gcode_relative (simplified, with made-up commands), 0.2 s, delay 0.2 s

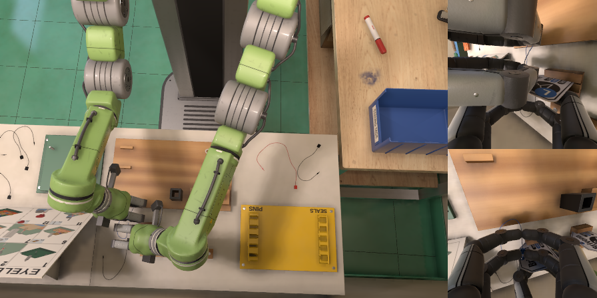R 524 -148 46, 8 22 -97, 7 97 23, 0, tips 18 -7 130, 18 7 130, -18 10 130, -18 -9 131. L 584 -158 47, -7 -70 -71, 4 71 -71, 0, tips 18 6 130, 18 -7 130, -18 -6 130, -18 6 130. Base. Camera 595 89 976, -26 -1 -97, -3 100 0

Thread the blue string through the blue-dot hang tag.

T1 G91 G1 X1.8 Y-1.3 Z0.1
